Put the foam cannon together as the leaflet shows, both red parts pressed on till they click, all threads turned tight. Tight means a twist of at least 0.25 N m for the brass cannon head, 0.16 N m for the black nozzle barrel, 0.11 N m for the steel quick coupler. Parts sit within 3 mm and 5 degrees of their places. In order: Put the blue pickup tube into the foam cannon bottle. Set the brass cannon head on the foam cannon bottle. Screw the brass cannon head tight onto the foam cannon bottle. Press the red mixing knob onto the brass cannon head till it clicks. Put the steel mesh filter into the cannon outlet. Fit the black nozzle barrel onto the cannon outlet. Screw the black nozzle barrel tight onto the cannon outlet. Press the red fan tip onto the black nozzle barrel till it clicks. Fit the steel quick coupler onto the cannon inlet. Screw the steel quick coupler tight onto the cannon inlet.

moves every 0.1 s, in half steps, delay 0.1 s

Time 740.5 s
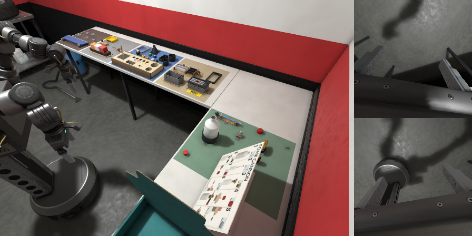C548 R384657350500600500538500407110e326591326 L341657464500600500462500592110e272582482

hold
R500498500 L500498500
R500492500e500492500 L500492500e500492500
R500482500e500482500 L500484500e500482500
R500474500e500474498 L498474500e500474500
R498466500e500468498 L498468500e500466500
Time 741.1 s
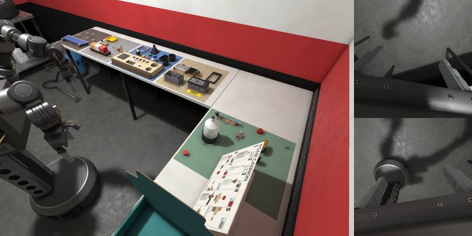C548 R384654350500600500538500407110e326588326 L341654464500600500462500592110e272579482

R498460500e500460500 L500458500e500460500
R500450502e498452504 L500452500e500454500
R500444502e497450508 L500444500e498452498
R500444500e497450508 L498444502e496452496
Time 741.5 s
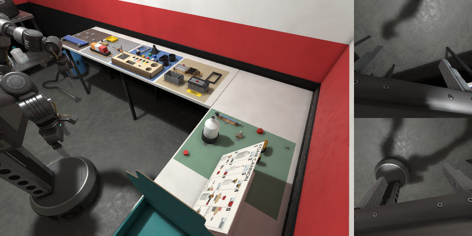C548 R384646350500600500538500407110e326582326 L341646464500600500462500592110e271572482

R498452500e500454502 L498450502e498454498
R498456500e500456498 L500456500e500456500
R500458500e500458498 L500458500e502456500
R500456500e500456500 L500456500e500456500
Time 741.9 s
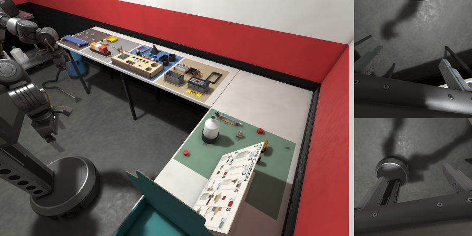C548 R384636350500600500538500407110e326572327 L341636464500600500462500593110e271563482

R500458500e500456500 L500458500e500456500
R500456500e500456500 L500456500e500456500
R500456500e500456498 L500458500e500456500
R500454500e500456500 L500454500e500456500
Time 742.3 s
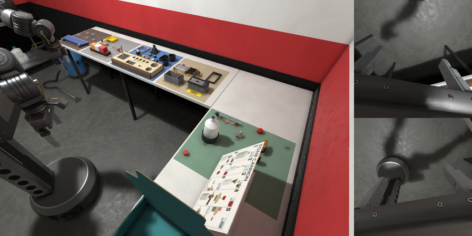C548 R384626350500600500538500407110e326561327 L341626464500600500462500592110e271552481

R500456500e500456500 L500456500e500456500
R500458500e500456498 L500456500e500456502
R498454500e500454500 L498454502e500454502
R498454500e500454498 L498454502e500454502
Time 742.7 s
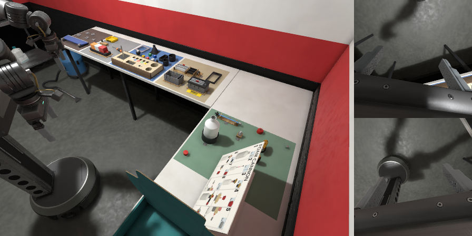C548 R384618350500600500538500407110e326554327 L342618464500600500462500592110e271545481

R500452502e500454500 L500454500e500454500
R500452500e500454502 L500452500e500454498
R500454500e500454500 L500454500e500456500
R500456500e500456500 L500456500e500456500
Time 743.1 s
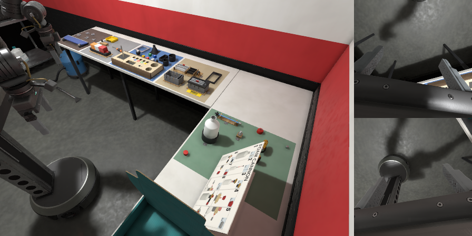C548 R384607350500600500538500407110e326543327 L341607464500600500462500592110e271534482

R500458500e500456498 L500458500e500456500
R500456500e500456498 L500456500e500456500
R498454500e500454500 L498454500e500454500
R498454502e500454500 L498454500e500454500
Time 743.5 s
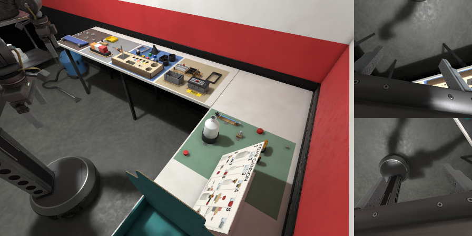C548 R384600350500600500538500407110e326536327 L341599464500600500462500592110e271527482

R500454500e500454500 L500454500e500454500
R500454500e500456500 L500456500e500456500
R500456500e500456500 L500456500e500456500
R500458502e500458498 L500458500e500456500
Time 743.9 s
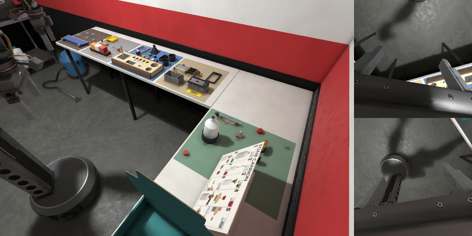C548 R384589350500600500538500407110e326524327 L341589464500600500462500592110e271515482

R500456500e500456500 L500456500e500456500
R500456500e500456498 L500456502e500456502
R498462500e500458494 L498462502e502456504
R498470500e503466490 L498472500e503462506
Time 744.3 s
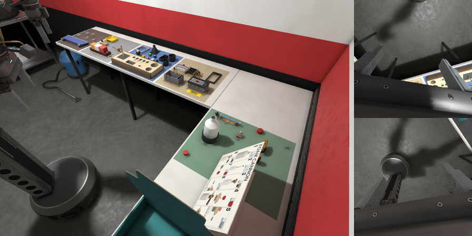C548 R384581350500600500538500407110e326516327 L341581464500600500462500592110e271506482

R500478500e502476494 L500480500e504472502
R502488500e500486500 L500488500e502486500
Re500496502
L500498500
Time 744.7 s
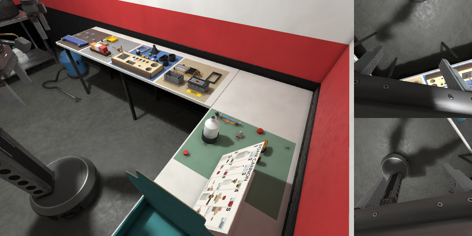C548 R384578350500600500538500407110e326512326 L341578464500600500462500592110e272503482

hold
hold
hold
B501500500
B507500502
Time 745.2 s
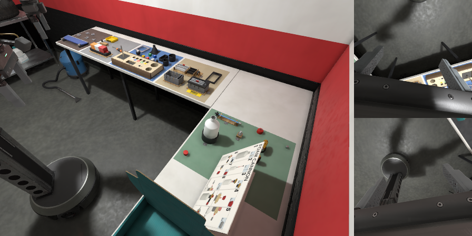C548 R384578350500600500538500407110e326513326 L341578464500600500462500592110e272503482

B515500505
B524500508
B532500510
B540500512
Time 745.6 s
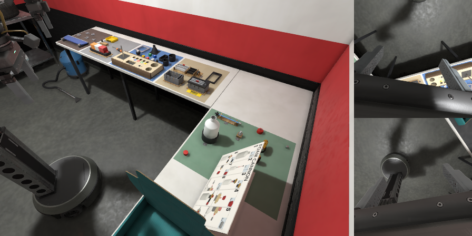C548 R390578354500600500539500408110e332512329 L346577468500600500461500592110e276503485

B546501515
B553501517
B559501518
B563501517
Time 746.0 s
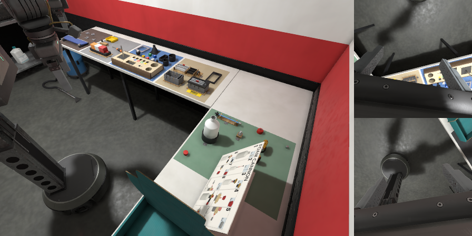C548 R412578370500600500543500410110e353513341 L363578481500600500457500590110e290503494

B567501520
R502500504 B571501521
R502500504 B573502523
B573502523
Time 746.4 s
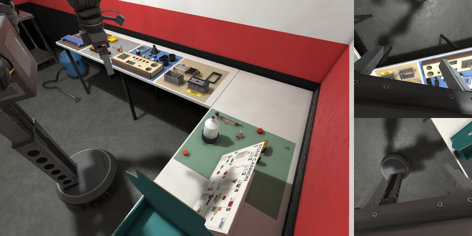C548 R444578395500600500549500413110e389512364 L387578503500600500451500587110e316503513

B571502521
B571501519
B569501520
L496498498 B566501520
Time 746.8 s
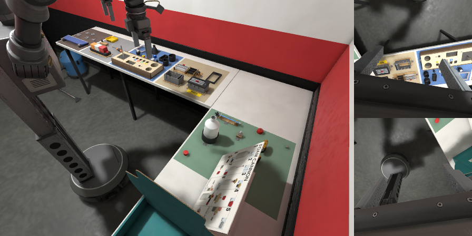C548 R468578417500600500554500416110e412512381 L406578522500600500446500584110e331503525

B561501520
R498500498 B556501517
R496498500 B549501514
B543501513
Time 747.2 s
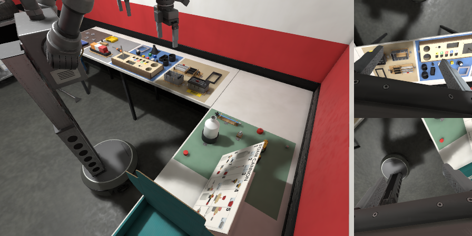C548 R491579440499600500558500419110e437512401 L423578542500600500442500581110e348503541

B535501510
B527500507
B518500504
B510500503
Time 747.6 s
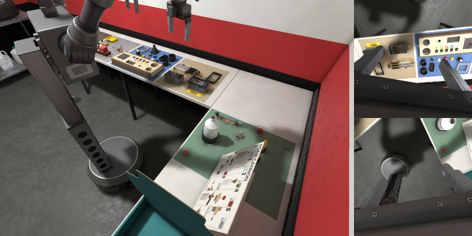C548 R502578453500600500560500420110e451512413 L431578552500600500440500580110e358503551

B505500501
B505500494
B510500486
L502500500 B516500477
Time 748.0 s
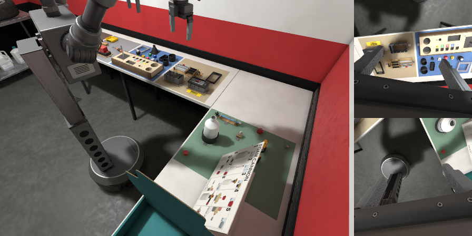C548 R503578453500600500560500420110e453512415 L433578553500600500440500580110e361503553

R508504501 B522500469
B527499461
B532499454
L502500496 B536499448
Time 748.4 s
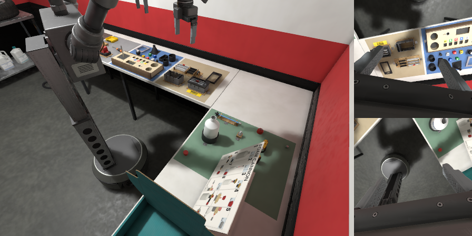C548 R509578443500600500552500415110e455512411 L449578550500600500448500585110e374503555

R498498496 B541498442
B545497434
R502502498 B549497430
L506502499 B553497427
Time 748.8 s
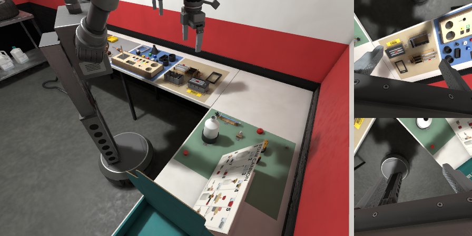C548 R515578424500600500536500407110e457512402 L474578539500600500463500593110e401503558

B555496423
R502500498 B558495417
B559495416
B562495415
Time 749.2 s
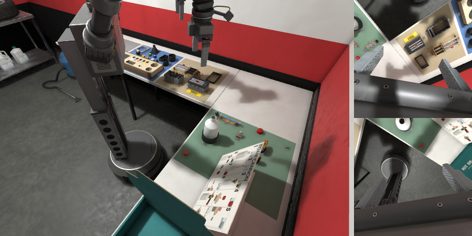C548 R520578394500600500511500401110e457512386 L510578515500600500488500599110e448503551

B562495414
L502500496 B562495414
L500500498 B563494412
B561495415
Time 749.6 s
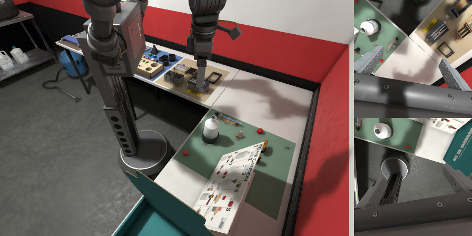C548 R516578364500600500486500401110e454512372 L538578484500600500514500599110e487503534

B560495418
B559495419
B557495421
B554495425
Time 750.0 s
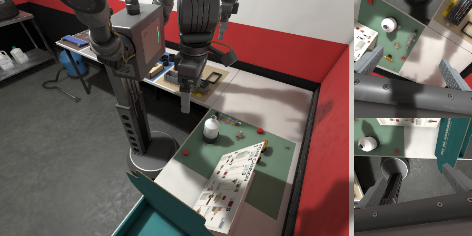C548 R508578340500600500465500406110e450512363 L554578453500600500535500594110e511503517

B551496430
B548496435
B544497441
L498498504 B540497445
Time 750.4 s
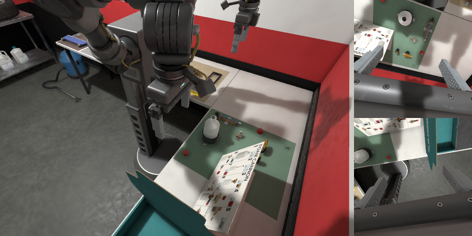C548 R495578319500600500447500415110e443512354 L564578420500600500553500585110e535503491

B535497453
R498498504 B530498459
B524498468
R500498504 B519498476
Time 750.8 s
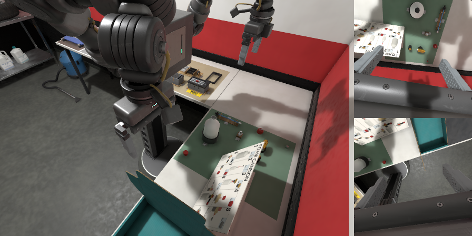C548 R485578307500600500436500423110e436512348 L566578398500600500564500577110e548503470

L499498508 B514499482
R501498506 B508499491
hold
hold
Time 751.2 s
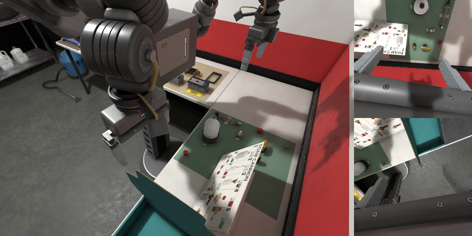C548 R482579303500600500433500426110e435512346 L567578391500600500567500574110e553503462

hold
R498498502
hold
hold
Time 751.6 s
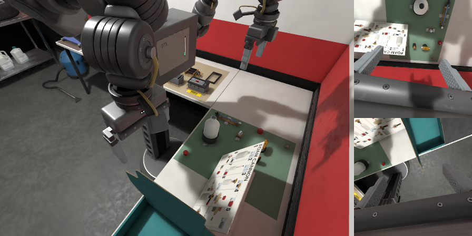C548 R481578304500600500432500426110e435512346 L566578392500600500567500574110e553503462

hold
hold
hold
hold
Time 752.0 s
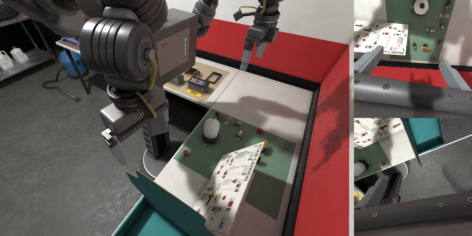C548 R481578304500600500432500426110e434512346 L567578391500600500568500574110e553503462

R489490507498500498500 L500508504500492500460 B500500500
R477476512498500496500e470482526 L499520508502482502460
R456456524497498492500e444468550 L499536518504464504460
R439440537495498488500e422464568 L498550528504450504460
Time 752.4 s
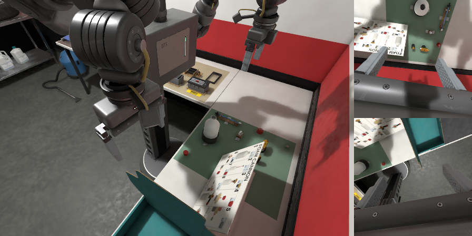C548 R478575305502600499432501426110e431511348 L566581392499600501561500579087e554503462

R423432552495498484500e401470580 L497562536506438504460
R413432559496498482500e394478588 L495568538506434504465
R407442563498498480500e382494587 L495574538508432505500
R404458564498498480500e380508586 L497578536508432503500
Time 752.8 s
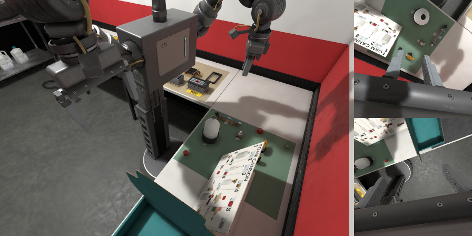C548 R460561317516599495434507425110e407505368 L566595400494600504516497599031e569509463

R404476566500496478500e375528584 L497580536508432503500
R404490568502496474500e371550576 L497582538508432501500
R408506573504494470500e372570570 L496584544510430501500
R416520573505490468500e378584568 L496586546510430499500
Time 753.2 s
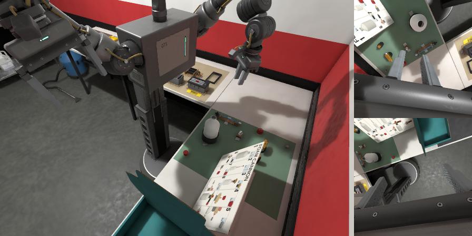C548 R443558329531595496438517424110e387510380 L565610406491599506475492596031e579515463

R430536568505486468500e387602553 L496588548508430499500
R447548564507482468500e400610542 L498590548508432499500
R465558555507478466500e415614533 L500594550508430497500
R482562549507476466500e428618518 L500594550508432497500
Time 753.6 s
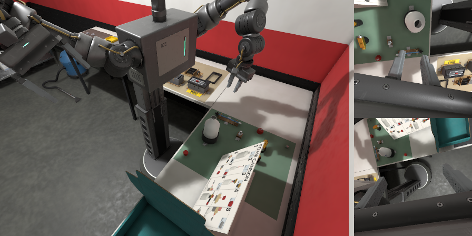C548 R429567344555583505455534418110e359536393 L564631417489599507428487569031e593529463

R501566540505472468500 L500596554508432495500
R515566535503468468500 L497596558506432495500
R536568527500464470500 L497598560506430495500
R554566523498460472500 L499600562507430493500e548590500
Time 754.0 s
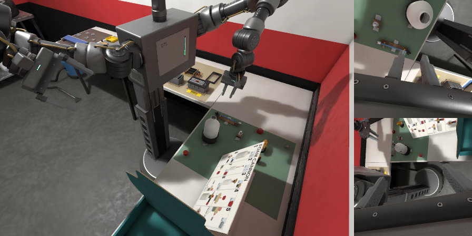C548 R431579351569570518478543412110e351556391 L564648427489599507406487533031e600539462

R577564514496456476500 L503600566505430492500e546600504
R594558506496456480500 L503598566505432492500e547612512
R608554499493458483500 L504596571503430492500e541616517
R615550493491462489500 L502596570501430490500e542622528
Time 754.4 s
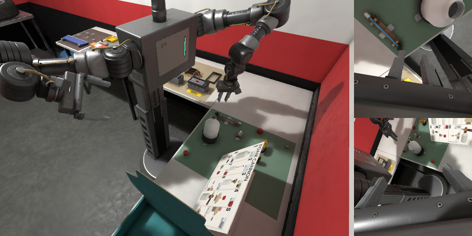C548 R450593353571558540517541410110e353576370 L564670442491599505403493478031e612564464

R617546490490470497500 L504592573501432490500e531618533
R615548487492474503500 L502592572501432490500e525628542
R614552485491480507500 L502590570499434490500e521632558
R614558483491484509500 L502588570497436492500e514626573
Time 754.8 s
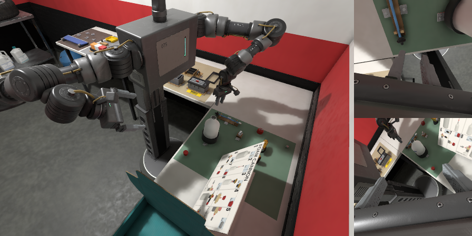C548 R470601351562560549533536413110e366578349 L565687455496600503420498441031e617583470

R611566487489490513500 L503580556497448494500e503600564
R607574491489494515500 L503572542499462494500e498586554
R599578492489496517500e629528426 L502552522498480496500e493564542
R591586491489496517500 L499534508e495544532
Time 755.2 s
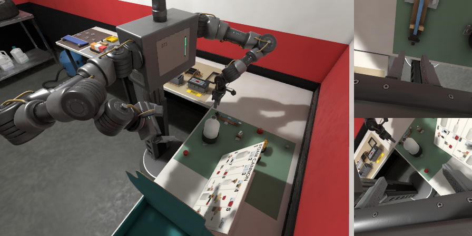C548 R492615349553569550537534414110e391584326 L565703465499600501444500417031e618605483

R583586495489498515500 L500514500
R572586500491500515500
R552566502493500511500 L500500500
R532544501493500507500
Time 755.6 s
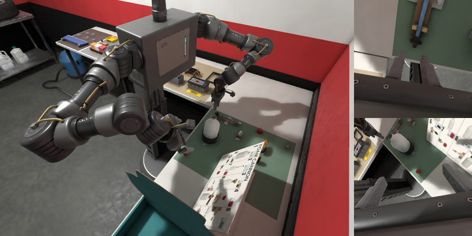C548 R509633349543578546536532413110e419591315 L565706466500600500444500417031e618611487

R512522499
R502508500498502502500
R498500500
hold
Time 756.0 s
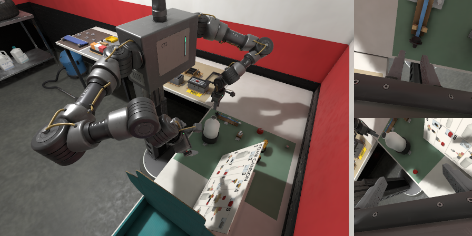C548 R511636349542579545535531412110e422592315 L565706466500600500444500417031e618611487

hold
L500506500500500500490
L500516500
L498530498
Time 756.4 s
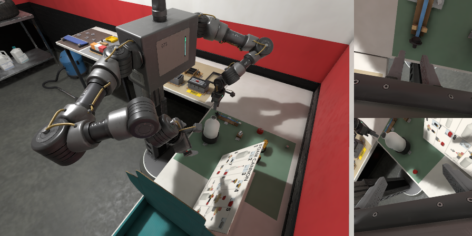C548 R511636349542579545535531412110e422592315 L565707466500600500444500417020e617612487

L500540498
L500546498
L500546498
L500540498
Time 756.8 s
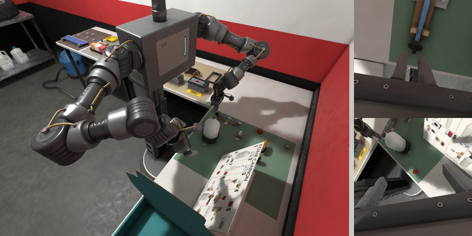C548 R511636349542579545535531412110e422592315 L565716465500600500444500417021e616618490

L500532498
L500522498
L498512500
L500504500
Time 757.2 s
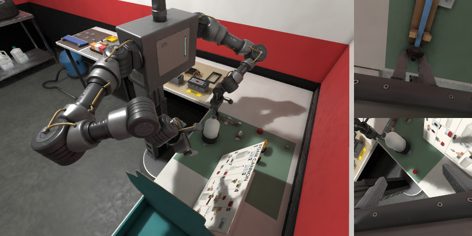C548 R511636349542579545535531412110e422592315 L565721465500600500444500417021e614622491

hold
hold
L500500500500500500479
hold
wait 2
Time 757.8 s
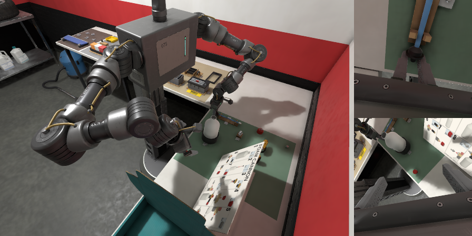C548 R511636349542579545535531412110e422592315 L565721465500600500444500417012e614622491

hold
hold
L500492500
L500482500
L498460498500498502500
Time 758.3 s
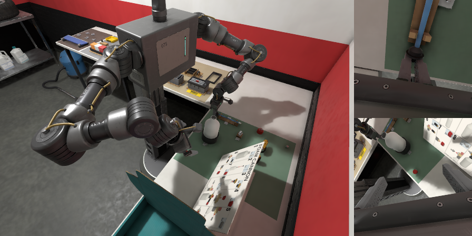C548 R511636349542579545535531412110e422592315 L565721465500600500444500417008e614622491

L497440492500498504500
L494418479501494510500e518434473
L491404465504492518500
L486394451508486529500
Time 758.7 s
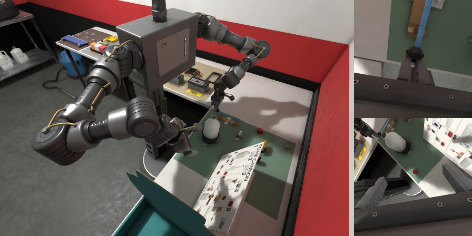C548 R511636349542579545535531412110e422592315 L564710463497600500446498416008e617614488

L483392442509484537500
L483386436510480547500
L483386436512480553500
L481382436513478557500e508442521
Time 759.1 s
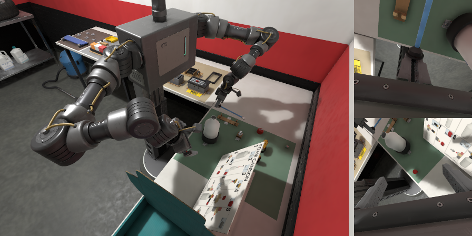C548 R511636349542579545535531412110e422592315 L561685451469595504459491409008e621593489

L479380434515478561500
L478378432517480566500
L476378432518482568500
L474376432520484570500
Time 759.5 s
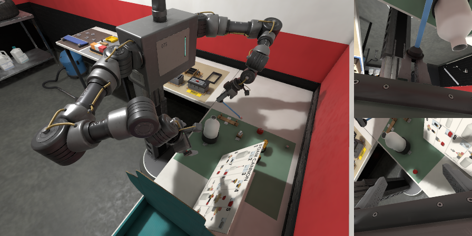C548 R511636349542579545535531412110e422592315 L557661438432573507477488403008e622588490

L472376429520486572500
L470378429520488572500
L470384429518492570500
L471402437515494563500
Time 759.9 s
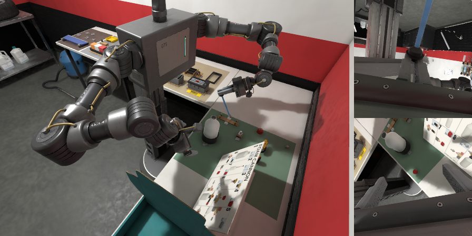C548 R511636349542579545535531412110e422592315 L551636424406533508490495401008e620595484

L476428448512494551500
L485460467509496535500
L494484481504498520500
hold
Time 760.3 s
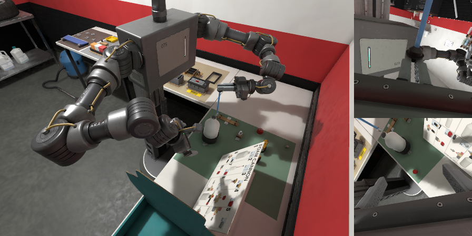C548 R511636349542579545535531412110e422592315 L547623416400504507493500400008e618605481

L498502496
hold
hold
hold
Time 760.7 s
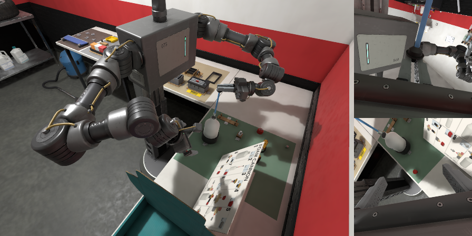C548 R511636349542579545535531412110e422592315 L547623415400500507493500400008e617607480

L500504502
L500508502
L500516502500500502500
L500524500
